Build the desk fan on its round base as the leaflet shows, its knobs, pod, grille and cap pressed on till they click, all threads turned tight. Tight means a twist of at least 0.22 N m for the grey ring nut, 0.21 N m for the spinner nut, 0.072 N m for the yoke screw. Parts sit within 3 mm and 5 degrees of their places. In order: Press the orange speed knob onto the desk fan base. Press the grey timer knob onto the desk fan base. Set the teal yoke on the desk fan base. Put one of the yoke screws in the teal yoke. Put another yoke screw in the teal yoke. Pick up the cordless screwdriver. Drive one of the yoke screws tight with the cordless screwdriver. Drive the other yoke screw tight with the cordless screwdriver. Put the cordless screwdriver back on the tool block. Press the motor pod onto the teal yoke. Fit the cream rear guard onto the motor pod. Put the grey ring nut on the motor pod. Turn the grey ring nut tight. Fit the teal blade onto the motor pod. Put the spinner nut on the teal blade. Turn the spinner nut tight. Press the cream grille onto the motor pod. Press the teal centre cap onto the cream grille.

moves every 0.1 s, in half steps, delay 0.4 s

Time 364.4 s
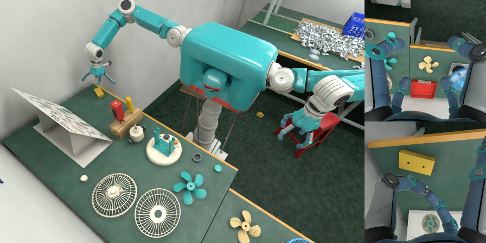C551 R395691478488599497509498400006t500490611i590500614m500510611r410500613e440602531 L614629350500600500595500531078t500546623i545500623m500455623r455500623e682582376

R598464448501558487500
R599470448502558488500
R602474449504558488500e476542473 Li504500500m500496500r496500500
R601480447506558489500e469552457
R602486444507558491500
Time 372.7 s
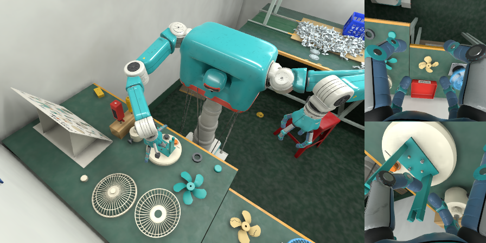C551 R487686371512595528406502534016t500485611i595500610m500515611r404500609e464630427 L614629350500600500595500531071t500542623i543500623m500457623r457500623e682582376

R425468503476442495500e449474534
R429466502474444496500
R429472502473446498500
R430484503476448499500
R439490504481454501500
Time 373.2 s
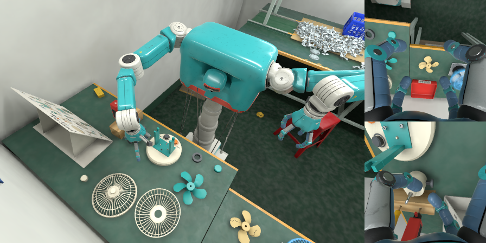C551 R466679370505598519403509479016t500485611i596500609m500515611r404500608e455624432 L614629350500600500595500531071t500542623i543500623m500457623r457500623e682582376

R454494504488464503500
R473496503494476502500
hold
hold
hold
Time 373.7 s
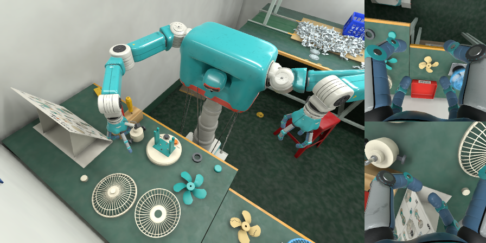C551 R449675370501600501421501438016t500485611i596500609m500515611r404500609e445621442 L614629350500600500595500531071t500542623i543500623m500457623r457500623e682582376

Rt500497503i499500501m500503502r501500501
Rt500485510i494500505m500515510r506500505
Rt500466515i485500511m500535515r515500511
Rt500454511i480500513m500550511r520500513
Rt500458502i482500510m500545502r518500510
R501498502t500472497
